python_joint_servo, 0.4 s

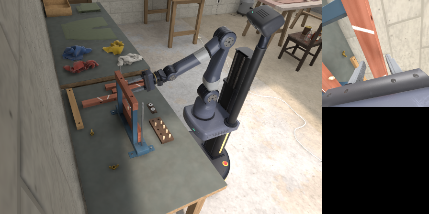R joints 7 3 114 -13 -16 -79, 551 -47 1093, 98 -6 -20, 21 1 98, 55. Torso joints 400. Base. Camera 841 846 1789, -35 -66 -67, -91 41 7
arm.servo_j([0.125, 0.059, 1.992, -0.231, -0.282, -1.383])
arm.gripper.move(0.055)
torso.move(0.400)
base.move(0.000, 0.000, 0.000)

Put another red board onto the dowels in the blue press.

arm.servo_j([0.072, 0.083, 1.648, -0.090, 0.482, -1.526])
